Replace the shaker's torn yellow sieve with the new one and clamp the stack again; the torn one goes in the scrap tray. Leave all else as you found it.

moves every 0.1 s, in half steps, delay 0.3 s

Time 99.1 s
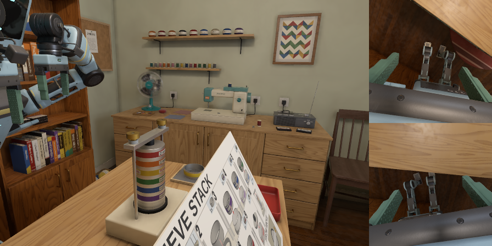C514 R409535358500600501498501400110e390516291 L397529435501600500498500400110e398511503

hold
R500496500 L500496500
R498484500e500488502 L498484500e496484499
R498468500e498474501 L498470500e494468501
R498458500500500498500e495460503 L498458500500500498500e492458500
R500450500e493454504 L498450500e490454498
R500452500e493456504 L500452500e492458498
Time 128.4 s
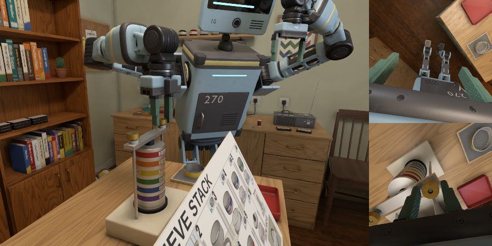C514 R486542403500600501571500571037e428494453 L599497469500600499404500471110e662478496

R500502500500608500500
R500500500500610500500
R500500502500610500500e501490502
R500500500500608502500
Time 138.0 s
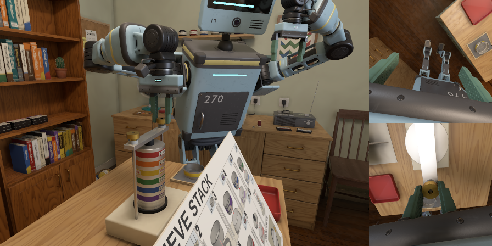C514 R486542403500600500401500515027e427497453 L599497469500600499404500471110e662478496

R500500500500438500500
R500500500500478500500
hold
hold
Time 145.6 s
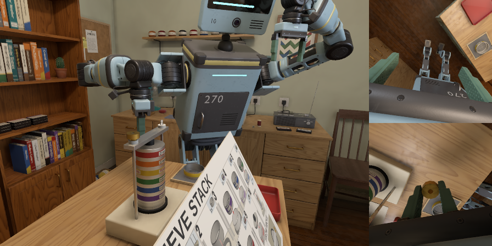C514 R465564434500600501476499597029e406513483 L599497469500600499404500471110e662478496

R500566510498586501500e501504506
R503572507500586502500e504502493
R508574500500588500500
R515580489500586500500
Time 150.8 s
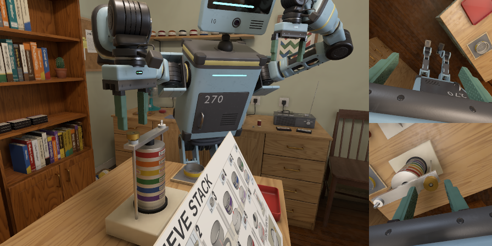C514 R473536371500600500445500417050e444493441 L599497470500600499404500471110e662478496

R498532500
R500524500
R500514500
hold
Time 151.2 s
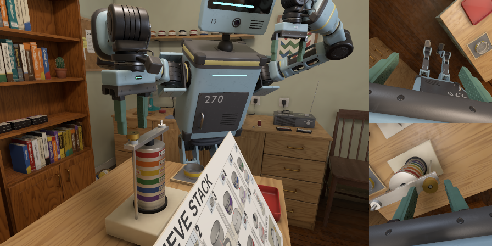C514 R472539371500600500445500417050e443494441 L599497469500600499404500471110e662478496

hold
R500500500500500500468
hold
hold
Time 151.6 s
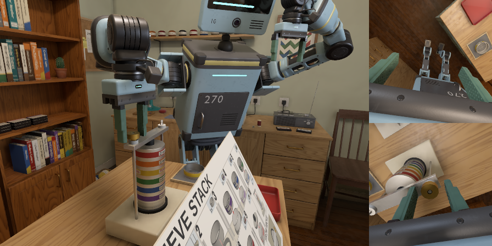C514 R472543371500600500445500417050e442496441 L599497469500600499404500471110e662478496

hold
hold
hold
hold
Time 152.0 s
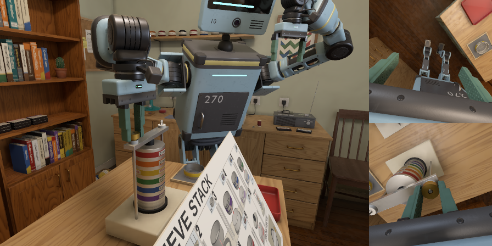C514 R472543371500600500445500417028e442496441 L599497470500600499404500471110e662478496

hold
R500500498500480500500
R500500498500456500500
R499500498500428500500
R499500498500404500500
R499500498498392500500e498498501
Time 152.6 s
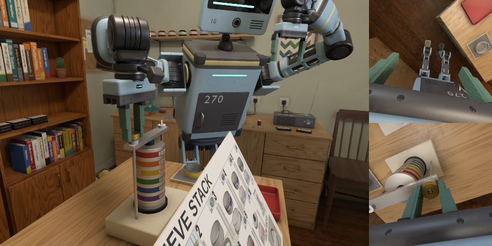C514 R472543371500600501453501412028e442496441 L599497470500600499404500471110e662478496

R499500498499390498500
R499500498500392498500
R499500498500394500500
R499500498498392500500
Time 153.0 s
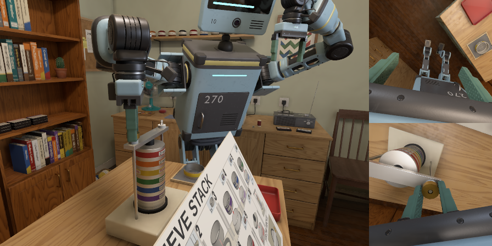C514 R472543371500600500523500403028e442496441 L599497470500600499404500471110e662478496

R499500498499392498500
R499500498499394498500
R499500498499392498500e497498503
R499500498498392500500
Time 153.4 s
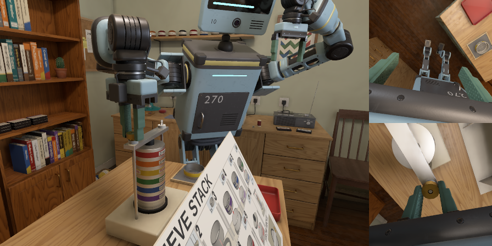C514 R472543371500600501587501450028e442497441 L599497470500600499404500471110e662478496

R499500498498392500500
R498500500500392498500
R498500500500392498500
R498500500500394498500
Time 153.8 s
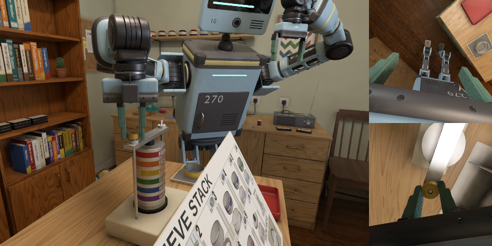C514 R472543371500600500598500519028e442497441 L599497470500600499404500471110e662478496

R499500498500394498500e502498499
R498500500500392498500
R498500500500392498500
R498500500500394500500
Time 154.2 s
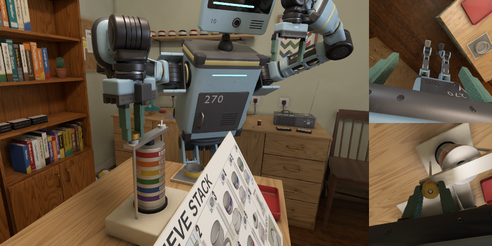C514 R473543371500600500545500590028e442499441 L599497470500600499404500471110e662478496

R499500498500394500500
R499500498500394500500
R499500498498392500500e498498501
R499500498500392498500
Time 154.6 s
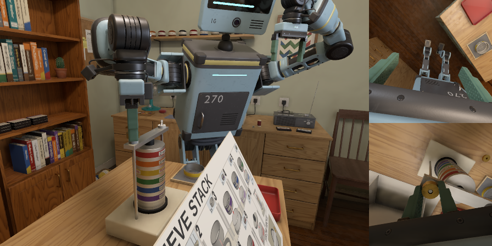C514 R473543371500600500465500594028e442499441 L599497469500600499404500471110e662478496

R499500498500394498500
R499500498498394500500
R499500498498400500500
R499500498500438500500
